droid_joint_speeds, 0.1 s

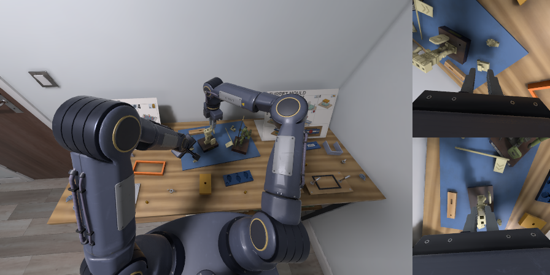R joints 9 56 42 67 126 -82 -73, 588 -131 173, -1 -1 -100, -94 -33 1, 15. L joints -44 45 -26 111 -2 7 62, 491 8 115, 42 -19 -88, -50 77 -41, 23. Torso joints 535. Base. Camera 49 -13 743, 62 -10 -78, -15 -99 0

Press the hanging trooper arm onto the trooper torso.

[0.00, 0.00, 0.00, 0.00, 0.00, 0.00, 0.00, 1.00, 0.00, 0.00, 0.00, 0.00, 0.00, 0.00, 0.00, 0.79, 0.000, 0.000, 0.000, 0.00]
